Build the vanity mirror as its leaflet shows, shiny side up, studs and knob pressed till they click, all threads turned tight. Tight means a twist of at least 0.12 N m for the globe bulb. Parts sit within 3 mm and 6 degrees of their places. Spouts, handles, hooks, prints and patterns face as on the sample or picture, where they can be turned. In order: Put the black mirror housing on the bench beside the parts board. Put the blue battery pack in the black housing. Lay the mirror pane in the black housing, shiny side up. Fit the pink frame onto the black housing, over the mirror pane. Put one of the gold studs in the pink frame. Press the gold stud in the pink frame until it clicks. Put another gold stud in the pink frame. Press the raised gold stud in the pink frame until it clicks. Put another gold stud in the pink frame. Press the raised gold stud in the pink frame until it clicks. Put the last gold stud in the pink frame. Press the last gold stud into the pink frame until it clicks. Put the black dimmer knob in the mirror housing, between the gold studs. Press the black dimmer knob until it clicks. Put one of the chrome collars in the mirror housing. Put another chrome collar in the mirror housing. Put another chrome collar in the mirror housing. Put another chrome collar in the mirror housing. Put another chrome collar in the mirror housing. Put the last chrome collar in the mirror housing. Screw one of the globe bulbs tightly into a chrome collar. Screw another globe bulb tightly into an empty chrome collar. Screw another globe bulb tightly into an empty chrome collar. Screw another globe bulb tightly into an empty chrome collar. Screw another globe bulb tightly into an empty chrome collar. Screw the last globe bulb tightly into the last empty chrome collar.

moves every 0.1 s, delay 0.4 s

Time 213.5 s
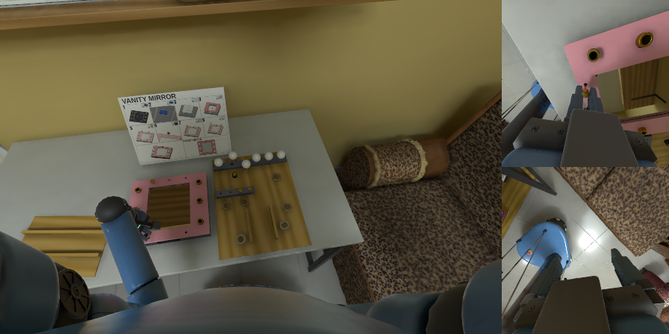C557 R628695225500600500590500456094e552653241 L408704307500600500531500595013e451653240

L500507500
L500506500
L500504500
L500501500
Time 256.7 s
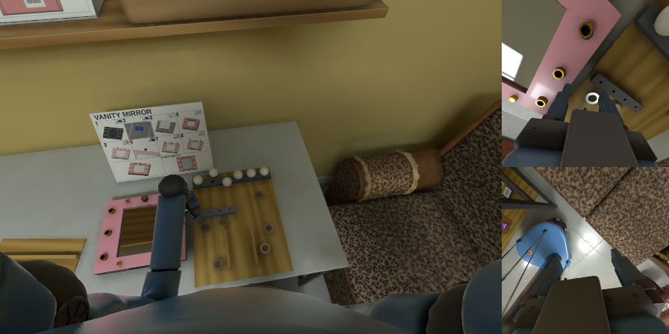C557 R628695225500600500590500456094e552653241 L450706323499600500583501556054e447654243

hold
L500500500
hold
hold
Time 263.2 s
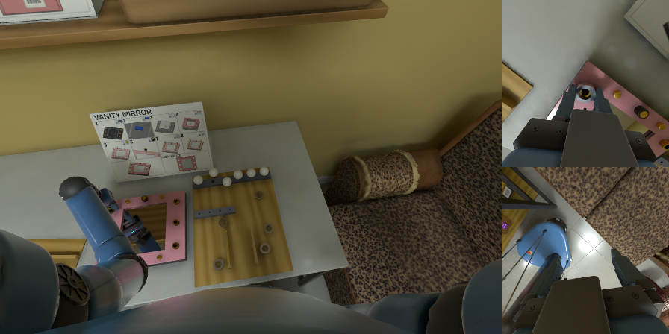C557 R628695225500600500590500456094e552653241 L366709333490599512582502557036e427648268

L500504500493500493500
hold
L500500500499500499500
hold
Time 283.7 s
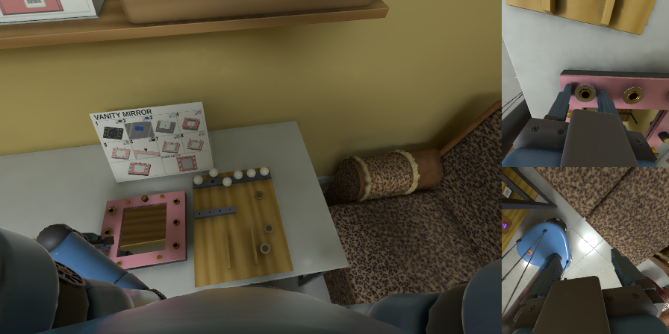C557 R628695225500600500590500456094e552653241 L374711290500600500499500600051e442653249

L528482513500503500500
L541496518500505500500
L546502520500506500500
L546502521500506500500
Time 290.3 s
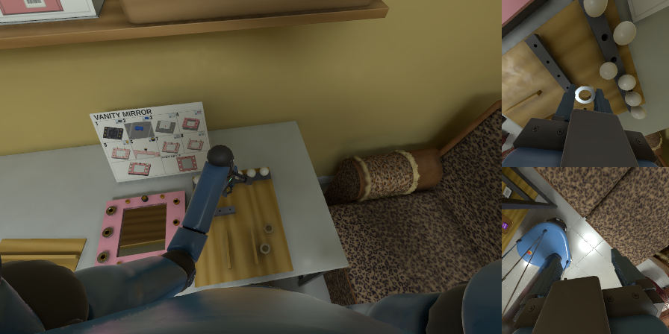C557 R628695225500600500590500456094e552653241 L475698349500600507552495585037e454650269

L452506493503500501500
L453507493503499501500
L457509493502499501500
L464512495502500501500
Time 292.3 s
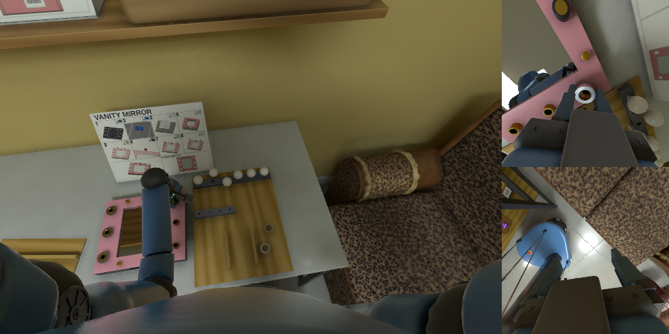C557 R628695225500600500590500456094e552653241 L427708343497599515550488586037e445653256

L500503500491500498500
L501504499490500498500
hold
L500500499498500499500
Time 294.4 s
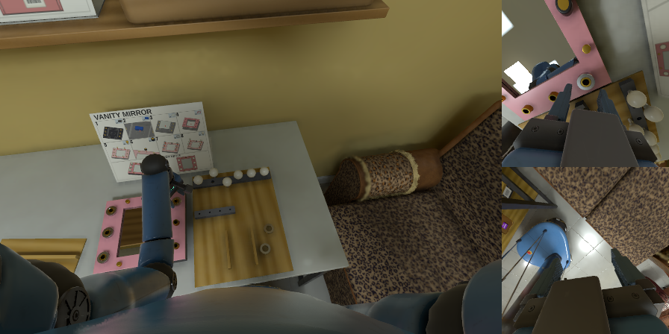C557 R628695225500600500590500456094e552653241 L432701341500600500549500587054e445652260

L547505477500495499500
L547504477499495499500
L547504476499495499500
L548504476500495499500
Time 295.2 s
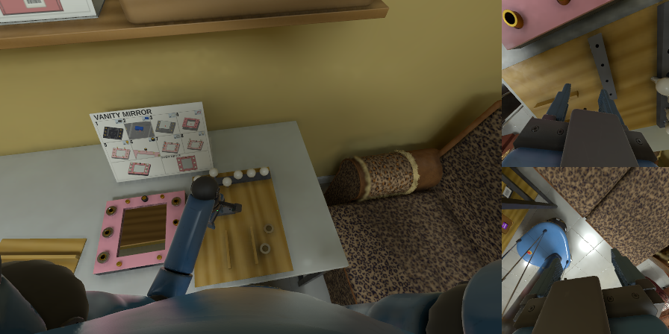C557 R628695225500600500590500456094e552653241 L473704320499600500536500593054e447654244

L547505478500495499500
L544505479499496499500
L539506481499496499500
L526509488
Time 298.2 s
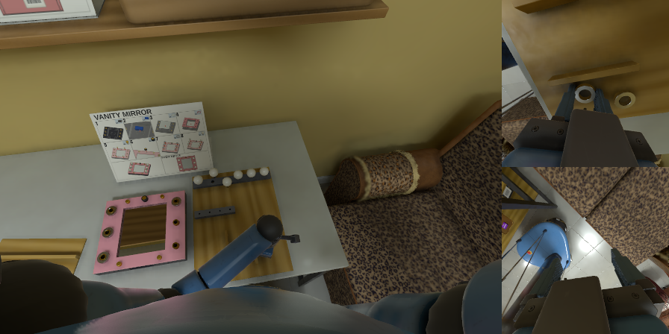C557 R628695225500600500590500456094e552653241 L514719300500600500522500597037e452653249

L482473504501500500500
L466482508502500501500
L456491511502500501500
L453497512502500501500
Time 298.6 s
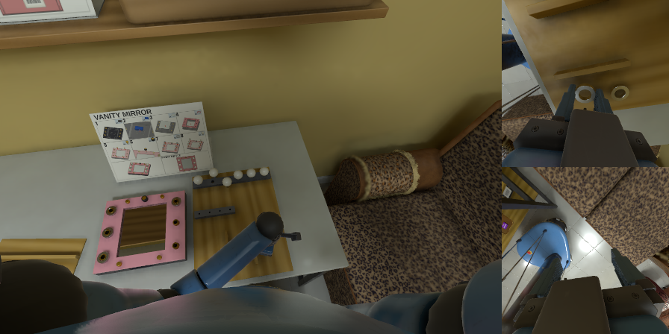C557 R628695225500600500590500456094e552653241 L513709300500600500523500597037e451653249

L452499512503500501500
L452499513503500501500
L452498513503501501500
L452498512503501502500
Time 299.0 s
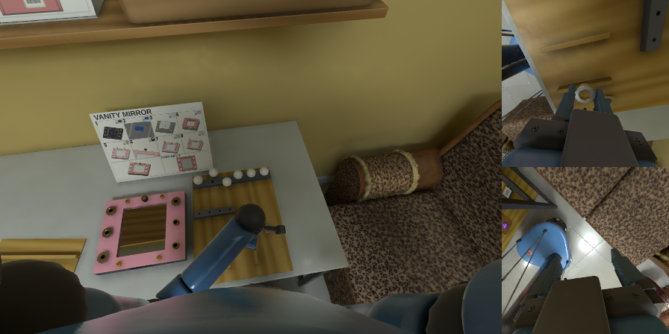C557 R628695225500600500590500456094e552653241 L496704305500600503523497597037e444653242

L451499512503500502500
L451499513503500501500
L451499513503500501500
L452499513503500502500
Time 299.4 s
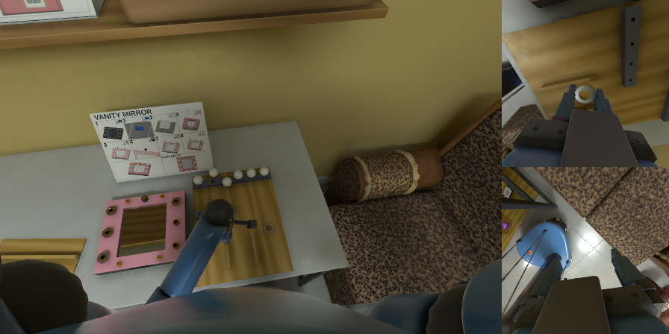C557 R628695225500600500590500456094e552653241 L474703310499600507523493597037e442653233

L452499512503500502500
L452499512503501501500
L456500512503501501500
L462503510
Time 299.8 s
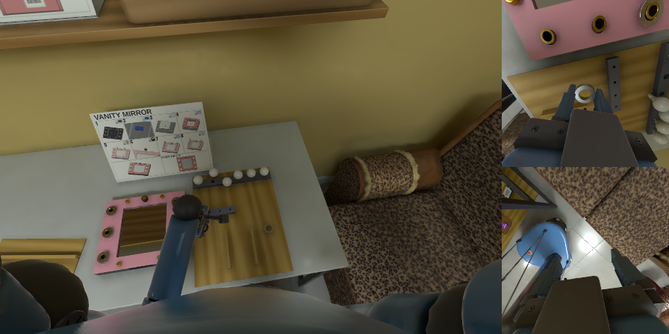C557 R628695225500600500590500456094e552653241 L453703315498599511523490597037e446652230

L476508507501500501500
L490511503
L497507501
hold
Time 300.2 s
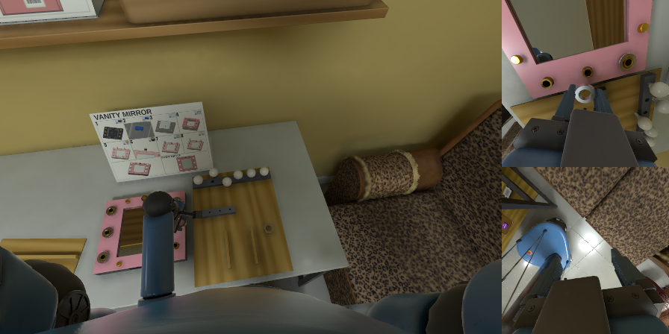C557 R628695225500600500590500456094e552653241 L434703320497599515524486596037e450653233

hold
L499504501
L498508502
L499507502
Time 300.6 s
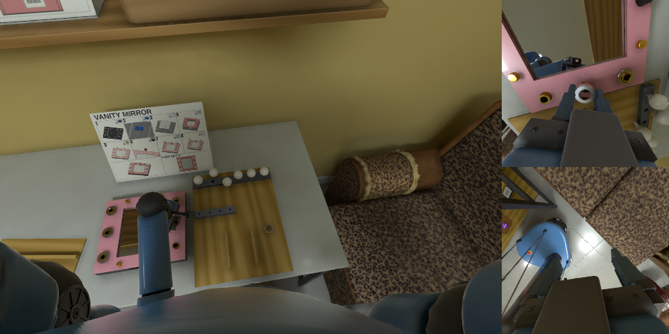C557 R628695225500600500590500456094e552653241 L431706321497599515524486596037e450653234

L500504502
L500502502
L499501503
L499501503
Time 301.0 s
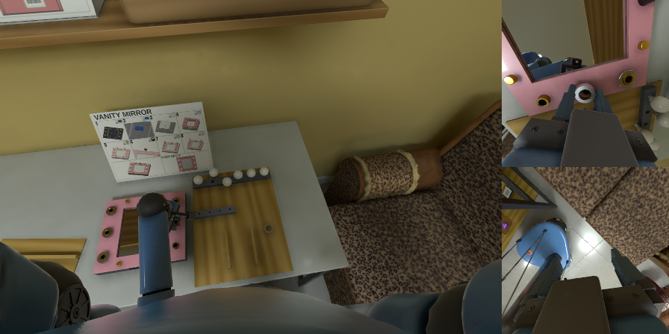C557 R628695225500600500590500456094e552653241 L431708321497599515524486596037e450653234

L499501503
L500503503497500500500
L500503502494500499500
L500504501491500498500
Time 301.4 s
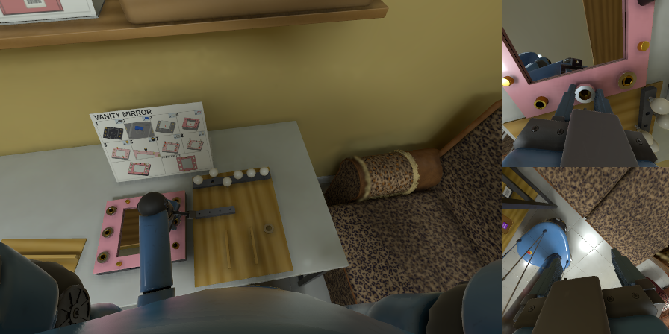C557 R628695225500600500590500456094e552653241 L430709322497599515524487596037e449653236

L500504500491500498500
L500502500494500498500
hold
hold
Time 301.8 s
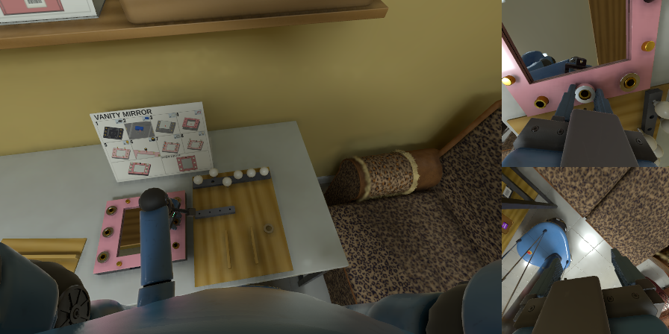C557 R628695225500600500590500456094e552653241 L430710322498600505524495597037e448653241

L500500500501500501513
L500500500
hold
hold
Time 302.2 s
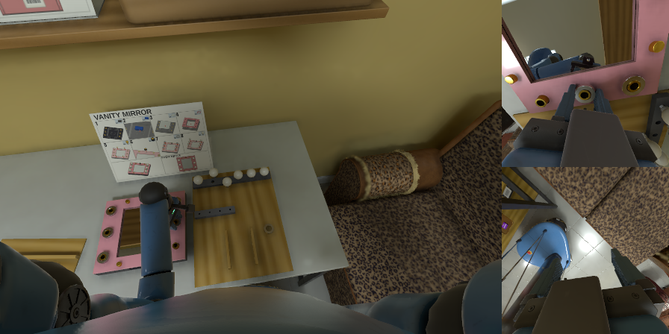C557 R628695225500600500590500456094e552653241 L430711322500600500524500597037e448653244

hold
hold
hold
hold
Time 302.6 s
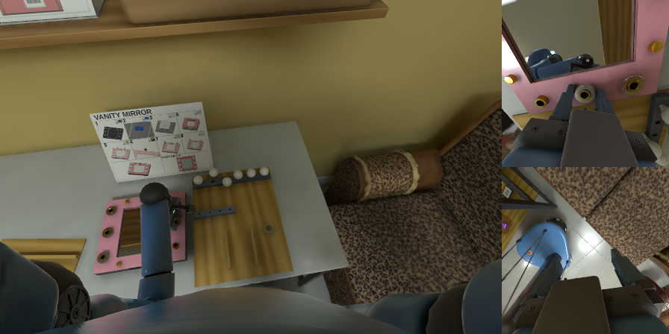C557 R628695225500600500590500456094e552653241 L430711322499600500524500597049e448654244

L500493500
L502484500500500500504
L509477500499501500500
L520475499499503500500
L535484498500506499500
L548498498500509499500
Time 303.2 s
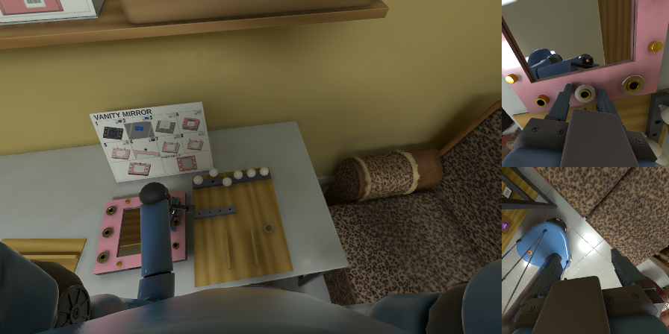C557 R628695225500600500590500456094e552653241 L430709322499600501524500597050e448654244

L553504498500510500500
L554505498500510500500
L554505498500510499500
L554505498500510499500
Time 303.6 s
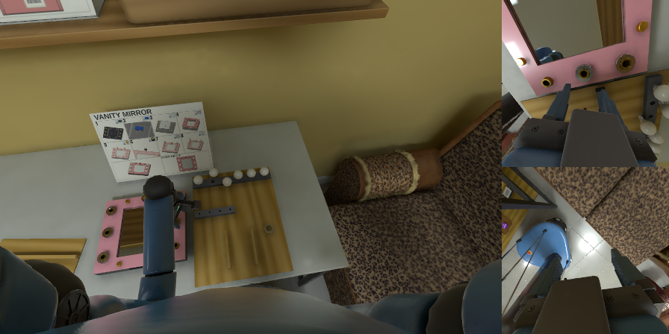C557 R628695225500600500590500456094e552653241 L442701322500600500531500595054e447653242

L554505498500510499500
L554504498500510499500
L554504499500510499500
L555505499500510499500
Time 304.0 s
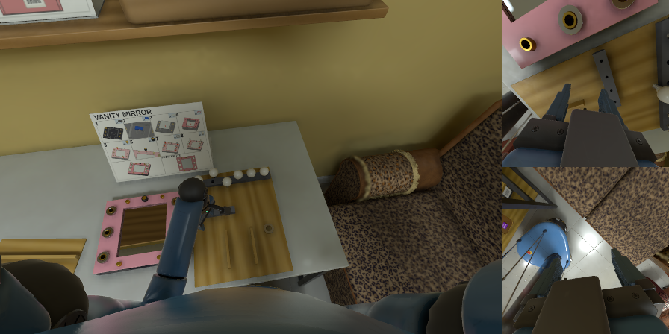C557 R628695225500600500590500456094e552653241 L466703321499600500545500589054e447654244

L555505498500510499500
L554505498500510499500
L551505499500509499500
L545506499499508499500
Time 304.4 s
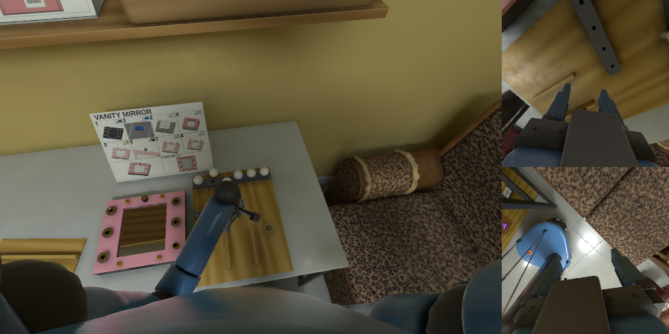C557 R628695225500600500590500456094e552653241 L487704320499600500557500582054e449653249

L529509499499505499500
L514511500500503499500
L505508500
hold
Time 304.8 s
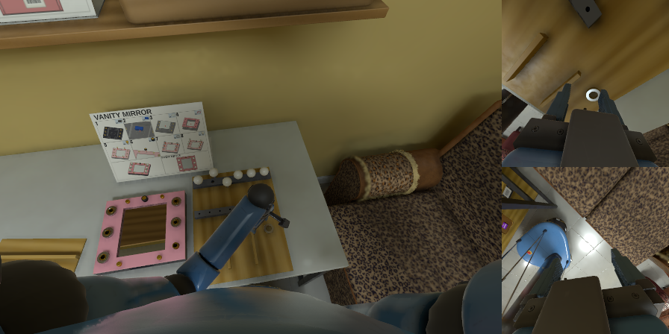C557 R628695225500600500590500456094e552653241 L512707319500600500569500572054e461651260

hold
hold
L499504500
L498509500
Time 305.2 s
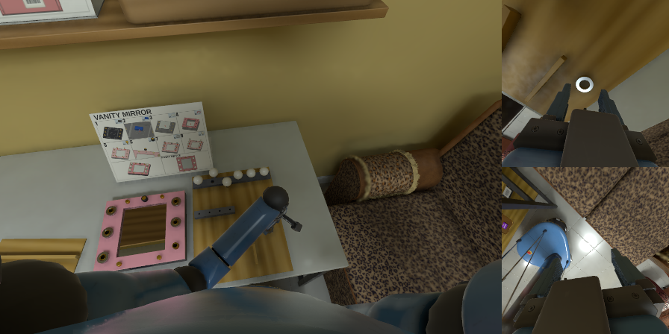C557 R628695225500600500590500456094e552653241 L519711319500600500572500569054e463651261

L498514500
L498516500
L498514500
L499510500
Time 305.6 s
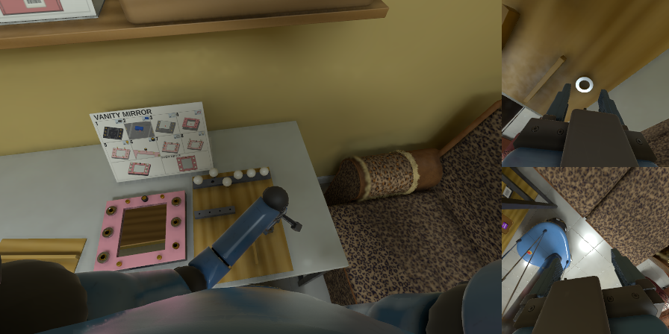C557 R628695225500600500590500456094e552653241 L518712319500600500572500569054e462651261

L500505500
hold
hold
L500500500500500500460
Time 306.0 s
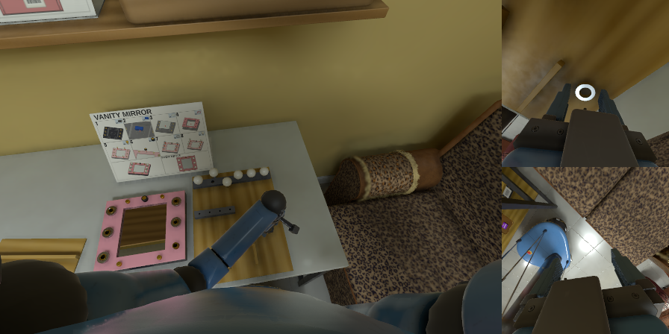C557 R628695225500600500590500456094e552653241 L517718319500600500572500569054e462651261

L500500500500500501460
L500500500500500500460
hold
L500500500500500500460
hold
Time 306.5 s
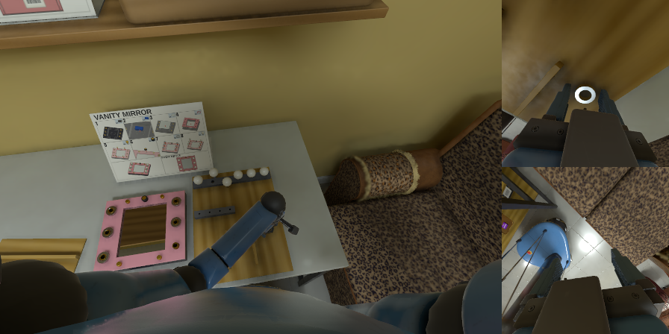C557 R628695225500600500590500456094e552653241 L517719319500600500572500569054e463651262

L500498500
L500492500
L500484500
L498472499
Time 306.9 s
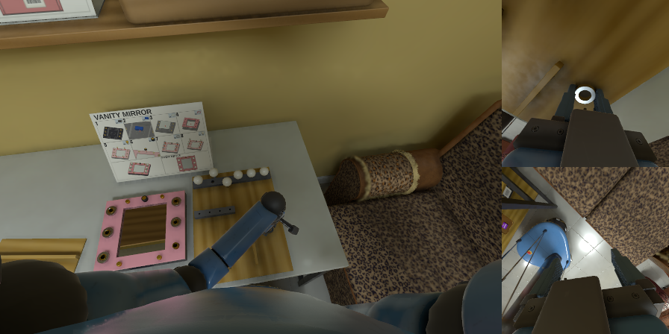C557 R628695225500600500590500456094e552653241 L518719319500600500572500569037e463651262

L492465498
L475473494501499502500
L457486490501499503500
L447495489500500503500
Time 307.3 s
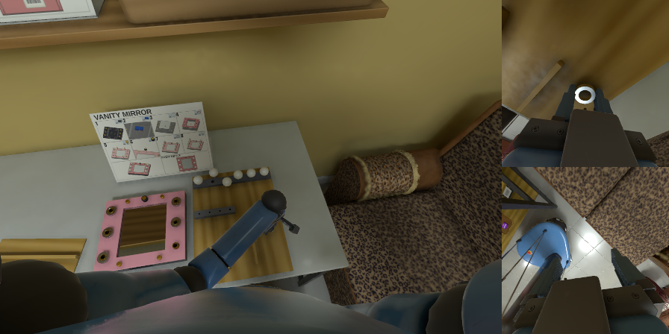C557 R628695225500600500590500456094e552653241 L517714319500600500572500569037e462651261

L445498488500500503500
L446499488501499504500
L446499488501499504500
L447499488501499504500
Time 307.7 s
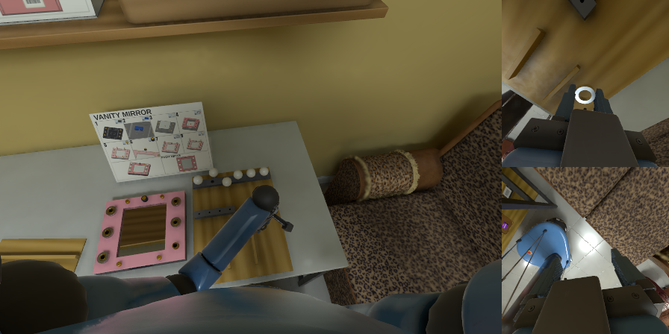C557 R628695225500600500590500456094e552653241 L507704316498600501572500570037e456653255

L447498488
L446498489501500503500
L445499488501500504500
L446499488501499504500
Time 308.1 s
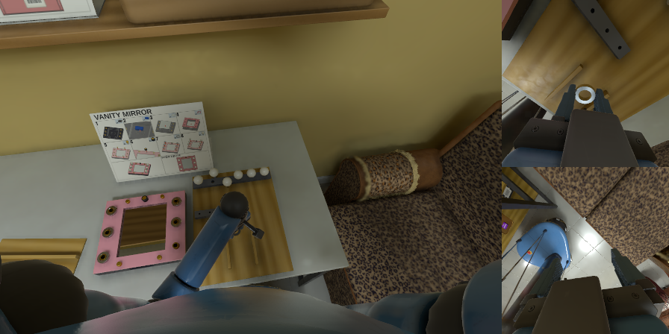C557 R628695225500600500590500456094e552653241 L480703311494600502571503571037e444653239

L447499489501499504500
L450500490501500504500
L456502490501500503500
L471507494
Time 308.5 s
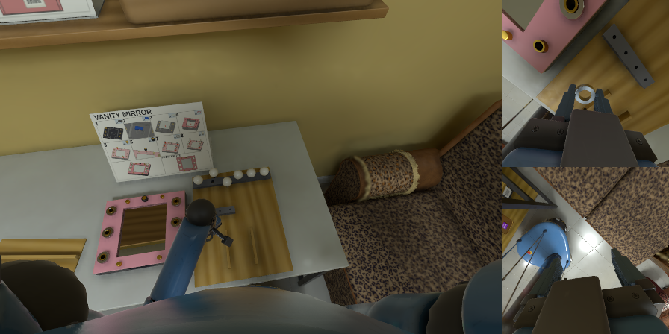C557 R628695225500600500590500456094e552653241 L457703305490599503570505571037e443651225

L486511498500500502500
L495509499
hold
hold
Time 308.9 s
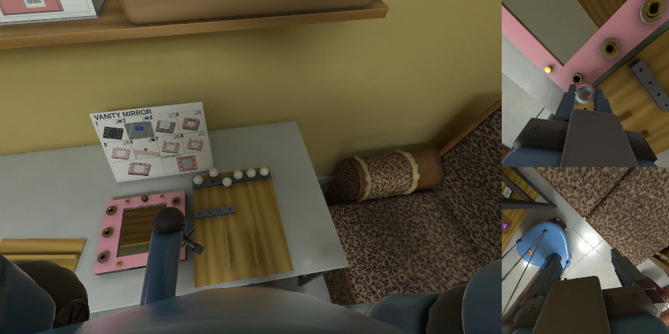C557 R628695225500600500590500456094e552653241 L437703301486599505569506572037e449649218

hold
L500504499
L500508499
L500507499
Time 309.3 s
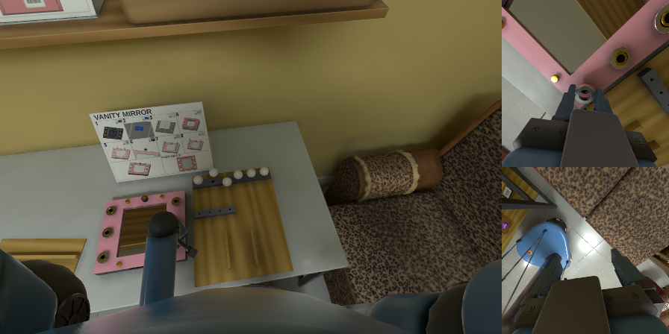C557 R628695225500600500590500456094e552653241 L435706301485599504570508571037e449649218

L499503500
L498501501
L497501501
L497502501
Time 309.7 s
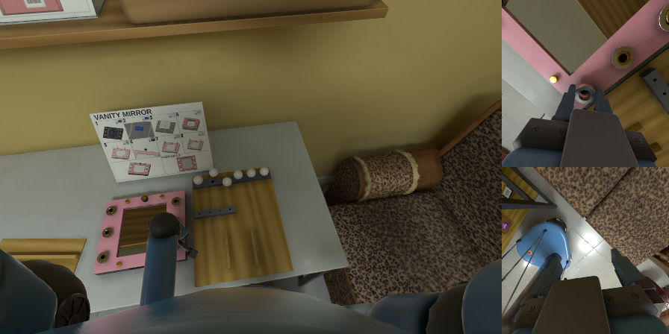C557 R628695225500600500590500456094e552653241 L435708300485599504570508571037e449649218

L497502501500499499500
L498503500499499496500
L500503500498500493500
L501504499497500491500
